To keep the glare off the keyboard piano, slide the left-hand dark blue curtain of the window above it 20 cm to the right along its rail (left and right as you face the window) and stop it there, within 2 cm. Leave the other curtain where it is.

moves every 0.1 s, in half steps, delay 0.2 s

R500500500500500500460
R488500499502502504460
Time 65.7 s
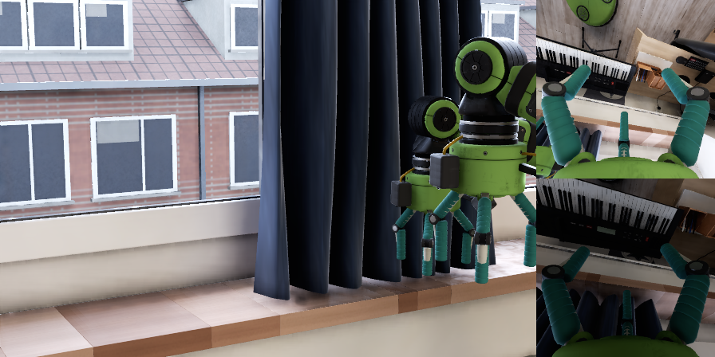C508 R563581563500600500471500404102e628548575 L562561480500600500471500404102e610539444

R468500500506504512460e492508497
R444500500511508523460e483512496
R421500498516510533460e479514492
R405500499518514540460e478516487
R399498497518514544477e477516481
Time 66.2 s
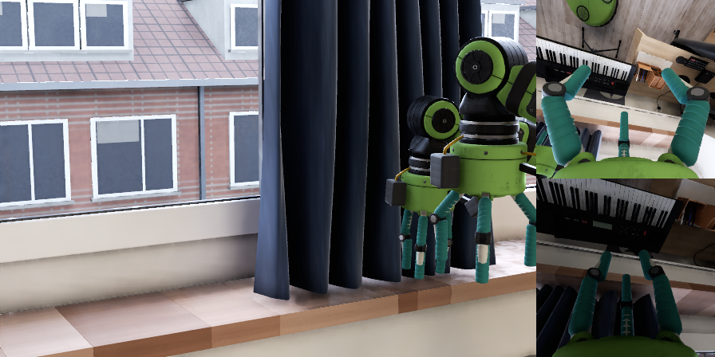C508 R557581563491599505468502405023e626550574 L562561480500600500471500404102e610539443

R396498498519514545500e477516477
R395496499519514545500e476518478
R395496499519514545500e475518477
R394494501518514547500e474518474
R396494502518512547500
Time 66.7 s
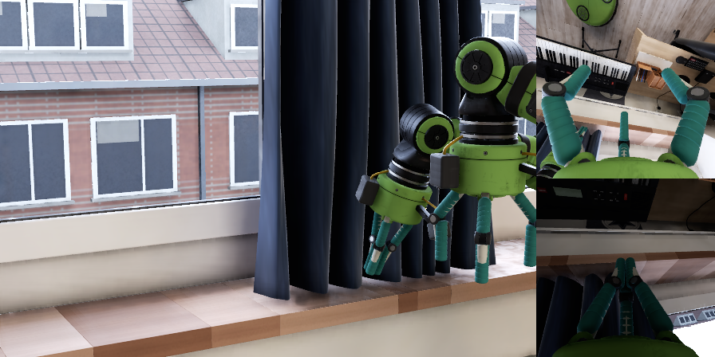C508 R539581562467593518459503409002e622553571 L562561480500600500471500404102e610540444

R397494503520512548500
R399494504521512547500e472530473
R401494508521512547500e469534475
R403494510518512547500e466540479
R406494512520510548500e468540480
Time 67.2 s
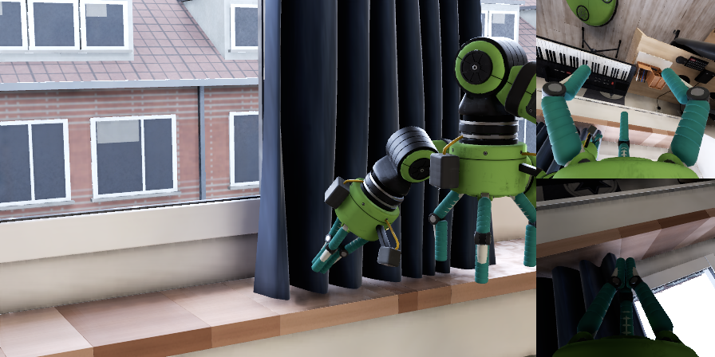C508 R517580563441573534450500413002e615558564 L562561480500600500471500404102e610539444

R410494517520510548500e467544484
R415492520520508548500e466550486
R418490525520508548500e464556492
R424490532520506548500e466558493
R428490542518506547500e468560497
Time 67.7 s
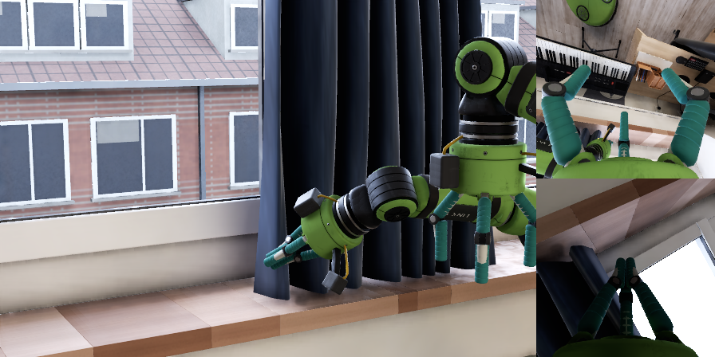C508 R500579566424547546445494417002e608568560 L562561480500600500471500404102e610540444

R434488556517506549500e470562501
R443486567516506546500e473562508
R454486575516506543500e476558513
R466488576515506535500
R476490571512504528500
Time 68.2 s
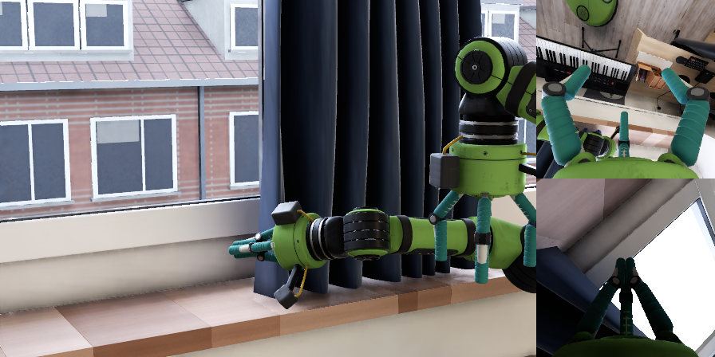C508 R487576577417516553445486418002e602580560 L562561480500600500471500404102e610539444

R486492554509502519500
hold
hold
hold
hold
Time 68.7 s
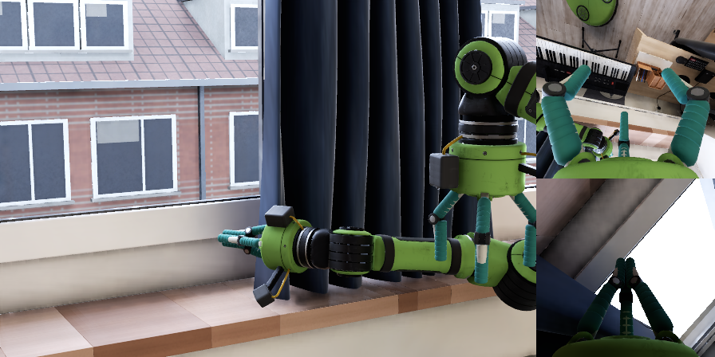C508 R484575587417502555445483418002e600585562 L562561480500600500471500404102e610540444

hold
R511500508
R528500515
R546498525
R560500530
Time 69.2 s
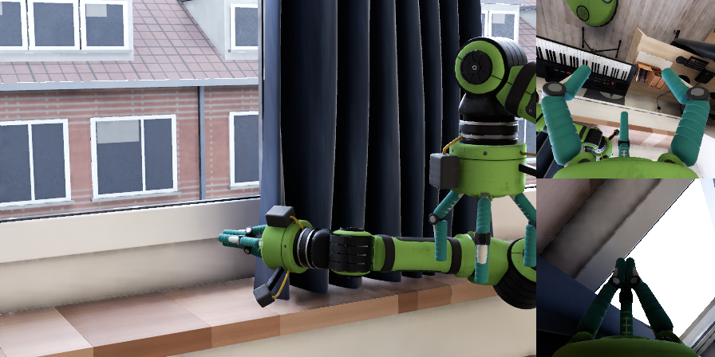C508 R485575587417502555445483418002e602582566 L562561480500600500471500404102e610540444

R569500534
R576500539
R586500544
R598500552
R608500559
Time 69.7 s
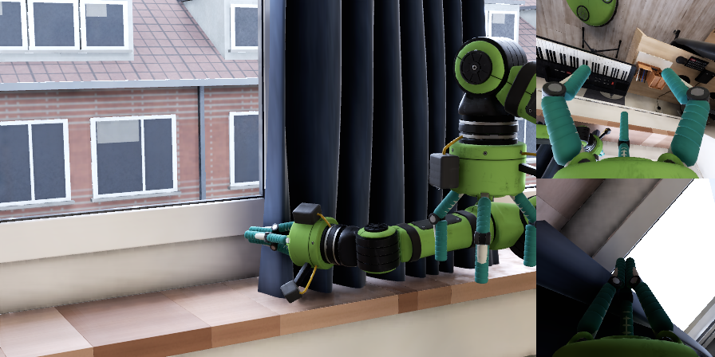C508 R498575593417502555445483418002e612568583 L562561480500600500471500404102e610540444

R613500565e589474600
R613500565e590486598
R610498563
R602500560
R593500556e583516581
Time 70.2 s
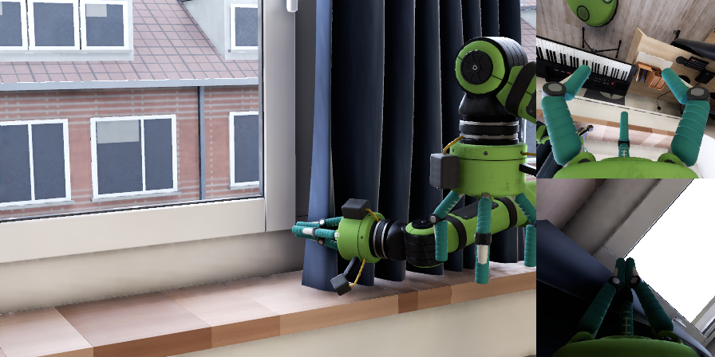C508 R519575604416502555446483418002e630562602 L562561480500600500471500404102e610540444

R579500548e569524569
R564500541e557524555
R546500532e542514534
R531500525
hold
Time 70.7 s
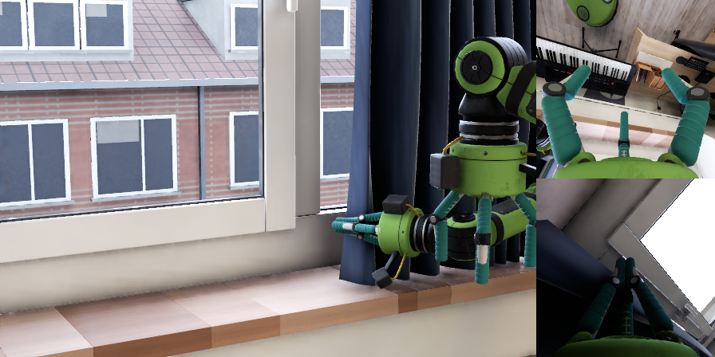C508 R534575612417502555446483418002e641564613 L562561480500600500471500404102e610539443

hold
hold
hold
R496500492499500502500
R491498471
R495498435
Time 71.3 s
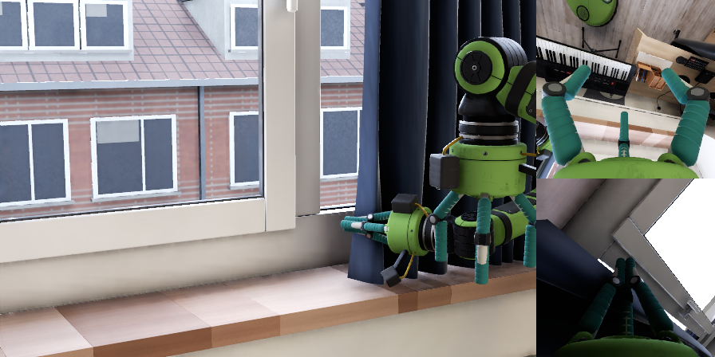C508 R537575614417502555445483418002e645565615 L562561480500600500471500404102e610539443

R504500405500502500540
R517500382500502500540
R526500376500502500540e468462445
R533498388500500500540
R534500404500500500540
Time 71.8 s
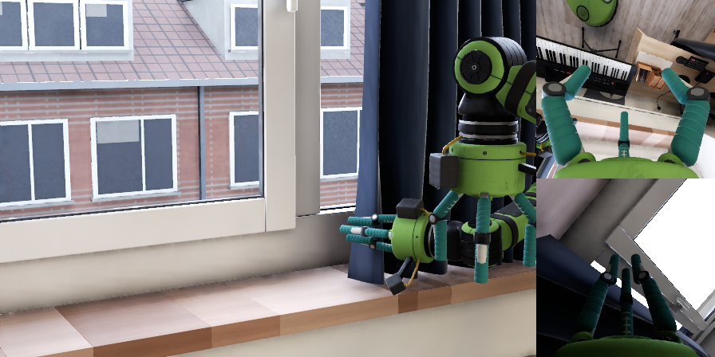C508 R538575597417502556445482418043e639561608 L562561480500600500471500404102e610539443

R529500428500500500540
R522502445500500500523
R513500465
hold
hold
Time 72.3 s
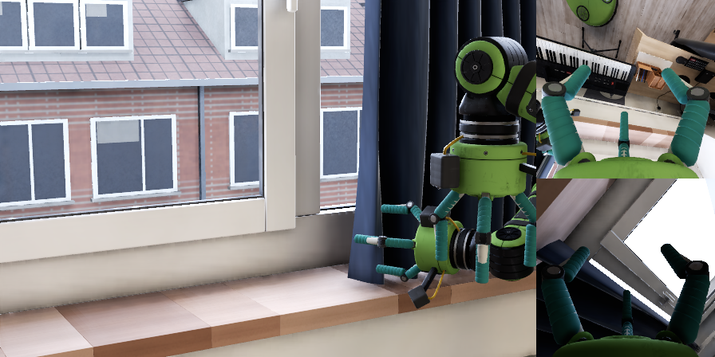C508 R544575582417501556445482418102e636556601 L562561480500600500471500404102e610539443

hold
hold
hold
hold
hold
hold
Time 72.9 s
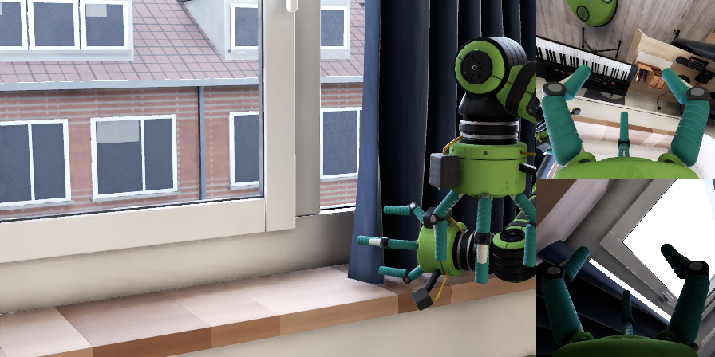C508 R544575581417501556445482418102e636556600 L562561480500600500471500404102e610539443

hold
hold
hold
hold
hold
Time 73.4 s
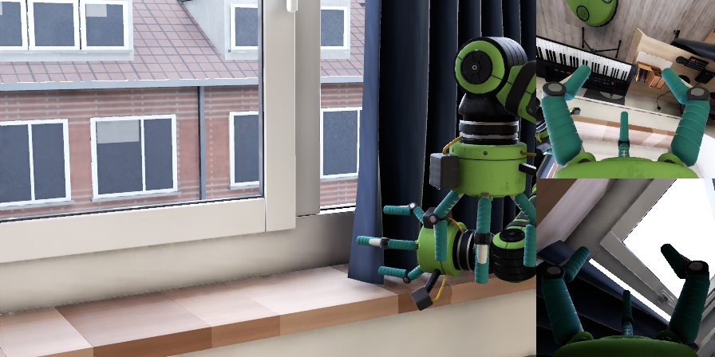C508 R544575581417501556445482418102e636556600 L562561480500600500471500404102e610539443

done
